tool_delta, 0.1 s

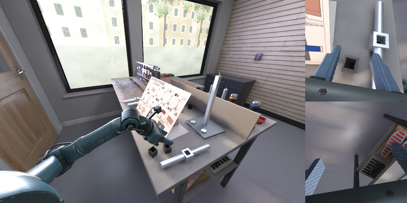R 407 143 43, 0 100 0, -94 0 33, 110. L 67 358 341, 70 67 24, 32 1 -95, 50. Base. Head 19 27. Camera 451, 0 45 89, 100 0 0

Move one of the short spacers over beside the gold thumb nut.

R500500500 L493499509499500501496 B500500500
